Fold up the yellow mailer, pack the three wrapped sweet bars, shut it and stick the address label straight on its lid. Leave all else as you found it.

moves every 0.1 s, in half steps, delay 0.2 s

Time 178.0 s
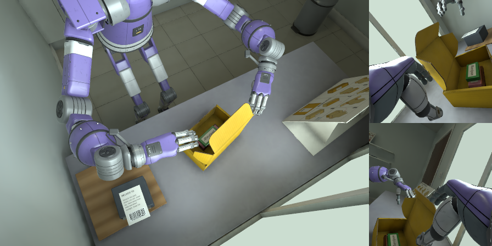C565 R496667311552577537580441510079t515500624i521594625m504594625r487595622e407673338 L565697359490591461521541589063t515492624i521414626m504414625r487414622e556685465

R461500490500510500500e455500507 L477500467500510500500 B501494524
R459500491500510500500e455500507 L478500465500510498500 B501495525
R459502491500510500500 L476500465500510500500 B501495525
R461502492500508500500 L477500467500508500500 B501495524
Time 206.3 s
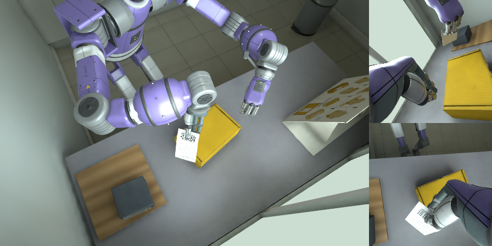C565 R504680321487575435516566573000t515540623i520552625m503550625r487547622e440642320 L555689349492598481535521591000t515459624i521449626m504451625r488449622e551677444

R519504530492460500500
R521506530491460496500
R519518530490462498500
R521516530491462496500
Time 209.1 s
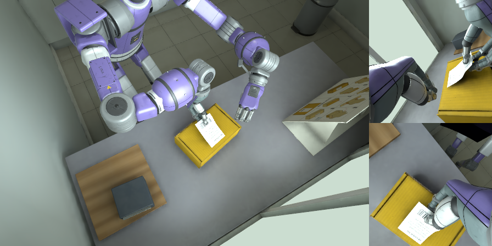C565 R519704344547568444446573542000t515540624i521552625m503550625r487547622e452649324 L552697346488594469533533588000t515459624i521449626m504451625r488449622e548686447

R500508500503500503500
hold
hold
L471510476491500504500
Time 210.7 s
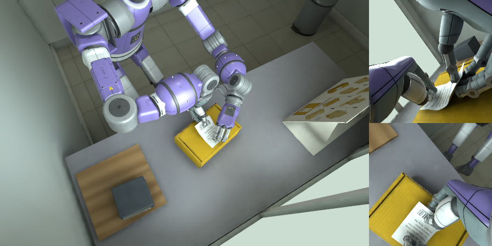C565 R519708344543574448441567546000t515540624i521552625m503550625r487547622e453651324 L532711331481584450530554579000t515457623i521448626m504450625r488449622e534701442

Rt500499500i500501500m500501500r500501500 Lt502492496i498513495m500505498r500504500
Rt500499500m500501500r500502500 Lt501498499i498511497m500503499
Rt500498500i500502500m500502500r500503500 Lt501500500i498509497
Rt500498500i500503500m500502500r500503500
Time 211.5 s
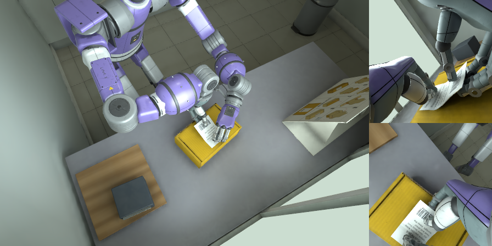C565 R519708344543574448441567546004t515536624i521556624m504554625r487552622e453651324 L532711331481584449530554579000t515454622i522447626m504450625r488453622e533701442

Ri500507501
hold
hold
hold
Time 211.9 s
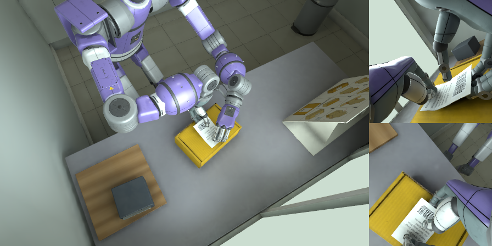C565 R519708344543574448442567546019t515530625i521565625m504563625r488563622e453651324 L532711331481584449530554579000t515454622i522447626m504450625r488453622e534701442

Ri500498500
Ri500496500
R500500498i500496500
R497500503i500497500
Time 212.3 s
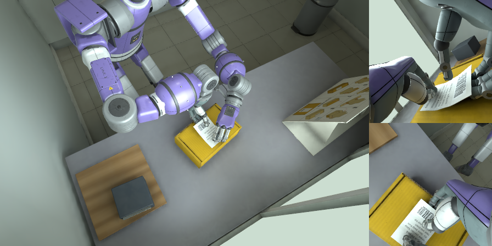C565 R519708345543574448441567546021t515530625i521568625m504564625r487564622e453651324 L532711331481584449530554579000t515454622i522447626m504450625r488453622e533701442

R492500506
R491502510
R489502512
R480500522
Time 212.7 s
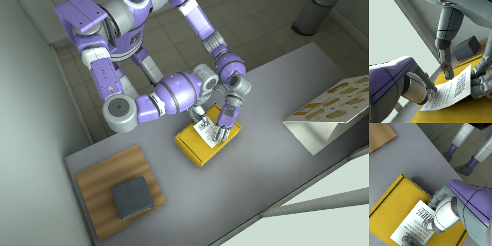C565 R518708345543574448441567546019t515530625i521564625m504564625r487564622e453651324 L532711331481584449530554579000t515454622i522447626m504450625r488453622e534701442

R469498531e493494496
R465498532502502500500
R469498525506504501500
R475494510513512505500
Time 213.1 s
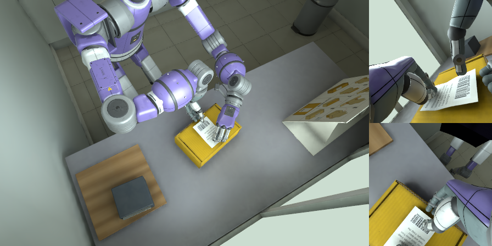C565 R514708350543574448441567546018t515530625i521563625m504564625r487564622e452651324 L532711331481584449530554579000t515454622i522447626m504450625r488453622e534701442

R483490494521518507500
R489488479527524509500
R489488472531526508500
R489488470531526508500
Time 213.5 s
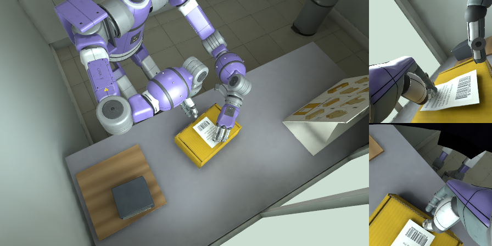C565 R508706353537579451444561556018t515530625i521563625m504564625r487564622e448651322 L532711331481584449530554579000t515454622i522447626m504450625r488453622e533701442

R489488470529526509500
R491488471529526509500
R489488470529526509500
R489488470529526507500
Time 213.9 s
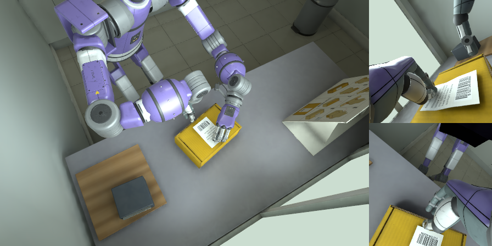C565 R505704348524590464453543577018t515530625i521563625m504564625r487564622e442652320 L532711331481584449530554579000t515454622i522447626m504450625r488453622e533701442

R490490468529526507500
R492492469529526509500
R496494468529526509500
R503500466529526509500e494506500
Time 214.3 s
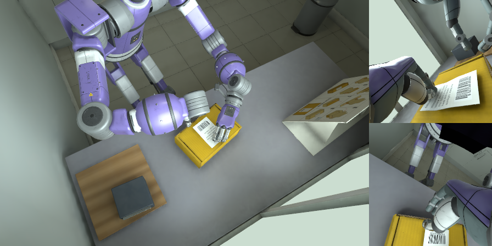C565 R502702343513597480467523592018t515530625i521563625m504564625r487564622e436654319 L532711331481584449530554579000t515454622i522447626m504450625r488453622e533701442

R509504463529526507500e504508501
R516510461529526507500e514512503
R521516460529526509500
R520518464525522508500
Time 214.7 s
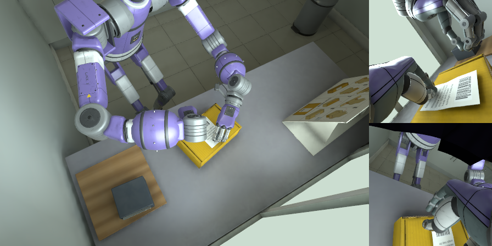C565 R501701337505600500485501599018t515530625i521563625m504564625r487564622e435655319 L532711331481584449530554579000t515454622i522447626m504450625r488453622e533701442

R516522471519518505500
R511528480512512503500
R507534489506506501500
R503532495502502500500
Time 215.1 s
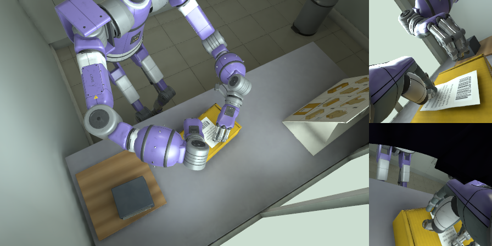C565 R505704330501598518501482598018t515530625i521563625m504564625r487564622e440659321 L532711331481584449530554579000t515454622i522447626m504450625r488453622e534701442

R501530496
R500524498
R502522500
hold
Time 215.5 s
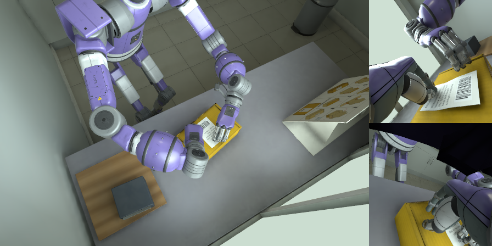C565 R505710329501598521504479598018t515531625i521563625m504564625r487564622e441662322 L532711331481584449530554579000t515454622i522447626m504450625r488453622e534701442

Rt499497500
Rt499496501
R499520504
Rt498495501 L500518502
L491518510
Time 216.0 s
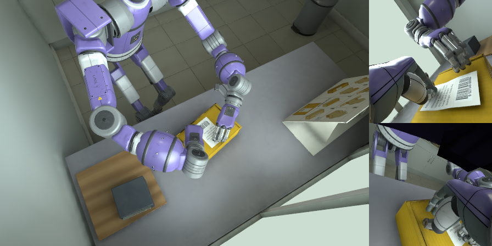C565 R506711329502598520504480598016t516532623i521563625m504564625r487564622e442662322 L532711331481584449530554579000t515454622i522447626m504450625r488453622e534701442

Rt498494502 L483518518
L479518526
L477518527
Rt498493502 L477518527
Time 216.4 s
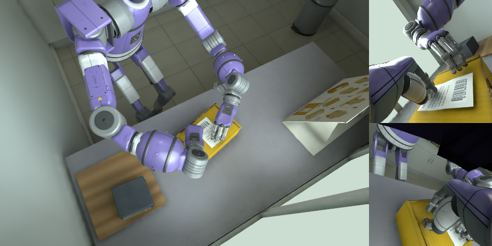C565 R506711329502598520504480598016t516532623i521563625m504564625r487564622e441662322 L530711333482584449530554579000t514453622i522448626m503449625r488453622e533702444

Rt497492502 L477518525
L475518526
L475518526
Rt497491502 L477518527
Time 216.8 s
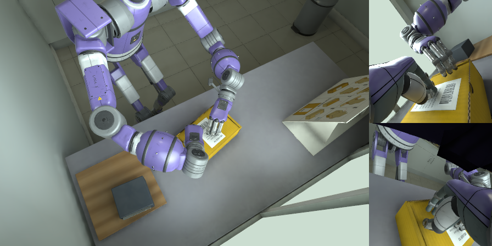C565 R506711329502598520504480598016t516532624i521563625m504564625r487564622e441662322 L525712338482584449530554578000t513453621i522448626m503449626r488453622e532705449

L477518525
Rt497491502 L477518527
Rt497490502 L477518527
L477518525
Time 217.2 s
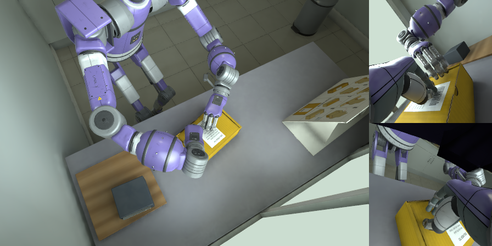C565 R506711329502598520504480598016t516532624i521563625m504564625r487564622e441662322 L521712343482584449530554578000t513453622i522448626m503449626r488453622e531707455

Rt496490502 L478514523506500501500
Rt496489502 L487496519
R500518502 L499476512t502500501m501503499
R501500502 L513458512504498501500t501508502i500499500m500493501r499491502
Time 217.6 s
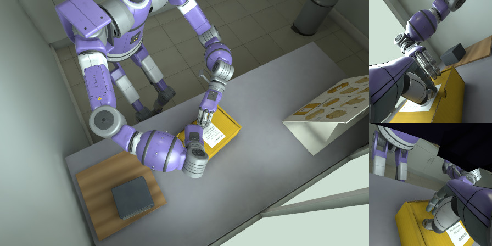C565 R506711329502598520504480598017t516532624i521563625m504564625r487564622e441662322 L516712348482584449529554579000t514453622i522448626m503449625r488453622e530709459

R500476502t496485502i500503500m500503500r500503500 L524448519506496500500t501523502i500479502m499481502r498475502
R492450498500504500500t497479501i500509500m500509500r500509500e482472489 L539450533511494497500t501532502i500469501m499469502r500469500
R481430493496510501500t501487499i500514500m500514500r500512500 L552450548516490496500t500528500i499472499m501472499r500472498
R468420488489520501500t503491498i500517500m500517500r500513500 L560450557520488495500i499483498r502484498
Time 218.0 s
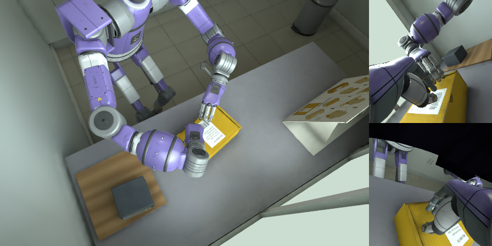C565 R506708329501598520504480598030t512520626i521565625m504565625r487566622e441662321 L520704351483586452528551582017t515470625i522438627m503438627r486436624e533706460

R457414483487526503500i500514500m500513500r500514500 L562450557522488495500t500507499m501493498r501492499
R452408477485530502500i500508500 L564450556520488495500
R454416480487528503500r500505500 L562452555520488495500
R472448489491518502500e460470496 L562454555520488495500
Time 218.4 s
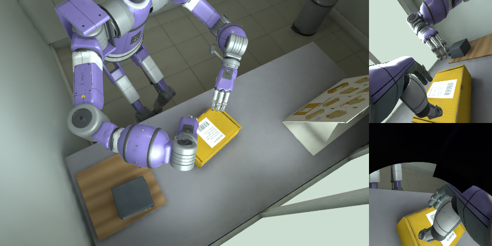C565 R499691326502599512519488597060t515509624i521584626m503584625r487583622e430654318 L532694363490593463523538590061t515491624i521415626m504415625r488415622e542698464

R491480496 L559456552520488495500
R500500500 L539472533
hold
L500500500502500500500
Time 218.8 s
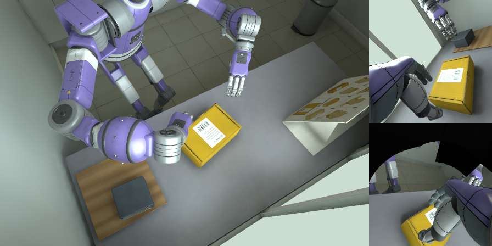C565 R494681324502600506530494595062t515508624i521585626m503585625r487586622e421648317 L545684374496597475516525595062t515492624i521414626m504415625r488414622e550688469

hold
hold
L488520460513500499500
L475538421524498496500
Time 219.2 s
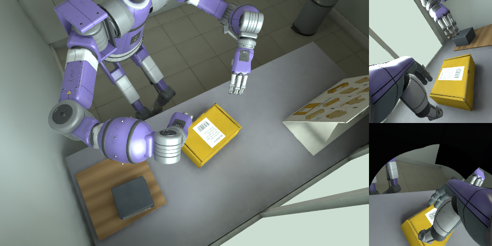C565 R493682324502600506530493595062t515508624i521585626m503585625r487586622e421648317 L545684375496597476516524596062t515492624i521414626m504415625r488414622e551686469

L469548397530498495500
L470546401530498495500
L469546403530498495500
L469546403531498493500
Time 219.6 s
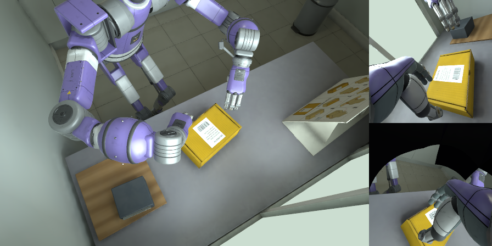C565 R494682323502600506530493595062t515508624i521585626m503585625r487586622e421648317 L541691360498600493515508599062t515492624i521414626m504415625r488414622e551684453

L474548417524498494500
L479550437517498496500
L488550466511498499500
L495548486
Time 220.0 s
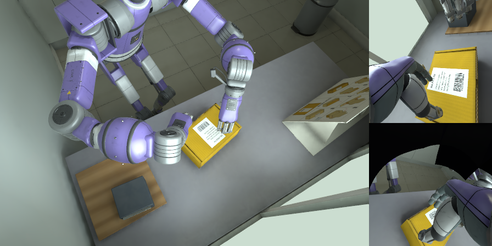C565 R493682323502600506530493595062t515508624i521585626m503585625r487586622e421648317 L535701343501599513514487598062t515492624i521414626m504415625r488414622e545679430

L500536498
L500526500
L500518500
L500520500
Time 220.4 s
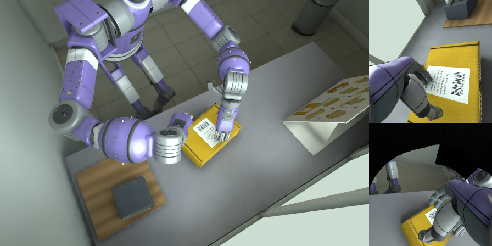C565 R494682324502600506530493595062t515508624i521585626m503585625r487586622e421648317 L534709340501599516513484598062t515492624i521414626m504415625r488414622e541680426

L500520502
L501520502m500498501
Li501497500
Lm500497501
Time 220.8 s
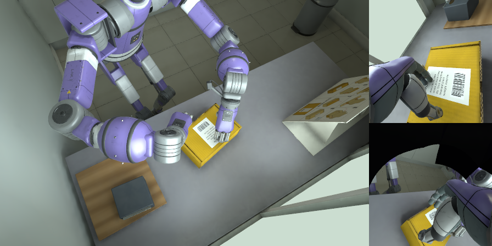C565 R493682324502600506530493595062t515508624i521585626m503585625r487586622e421648317 L534710340501599513513486598060t515492624i520417625m504416625r488414622e541681427

L501516504i501496500
L501496504m499496501
L502474507504500499500i501496500
L509454523496500501500m499497501
L515444547487502501500i500501500m500501500
L522444574479502503500
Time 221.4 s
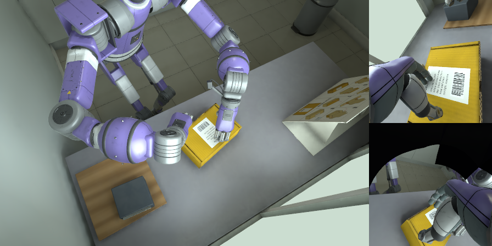C565 R494682323502600506530493595062t515508624i521585626m503585625r487586622e421648317 L534708340502599515513485598064t515492624i521413625m504413626r488414622e542681427

L526446589474502506500
L531448597472502505500
L530448599470502505500
L530448599470502505500
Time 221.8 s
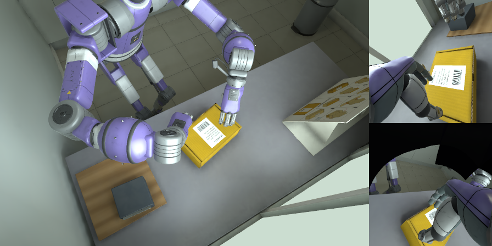C565 R494682324502600506530493595062t515508624i521585626m503585625r487586622e421648317 L538696353500600500514500599063t515492624i522414625m504414626r488414622e548683441

L529450594472502505500
L519468561483502504500
L507488522
hold
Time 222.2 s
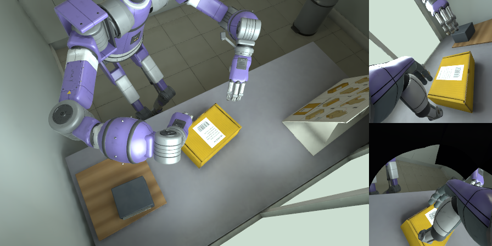C565 R494682324502600506530493595062t515508624i521585626m503585625r487586622e421648317 L545685372497598479515521597063t515492624i522414625m504414626r488414622e551686465

hold
hold
hold
hold
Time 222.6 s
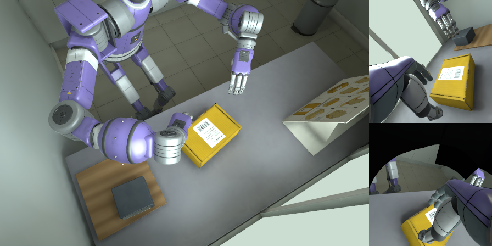C565 R494682323502600506530493595062t515508624i521585626m503585625r487586622e421648317 L545684375496597476516524596063t515492624i522414625m504414626r488414622e551686469

hold
hold
hold
hold
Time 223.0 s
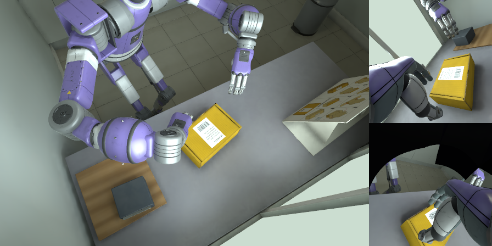C565 R494682324502600506530493595062t515508624i521585626m503585625r487586622e421648317 L545684375496597477516524596063t515492624i522414625m504414626r488414622e551686469

hold
hold
hold
hold
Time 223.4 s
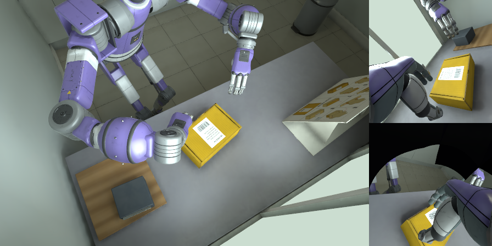C565 R494682324502600506530493595062t515508624i521585626m503585625r487586622e421648317 L545684375496597477516524596063t515492624i522414625m504414626r488414622e551686469

done
